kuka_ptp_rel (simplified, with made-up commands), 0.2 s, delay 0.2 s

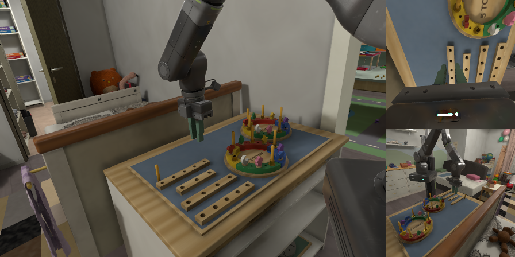R joints -63 58 80 0 41 -85, 365 454 124, 0 0 -100, -52 -85 0, 21. Torso joints 421. Base. Camera -276 232 439, 87 32 -39, 31 -95 -9

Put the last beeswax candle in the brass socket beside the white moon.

PTP_REL {A1 -4.04, A2 1.52, A3 -2.72, A4 -0.03, A5 1.20, A6 4.06}
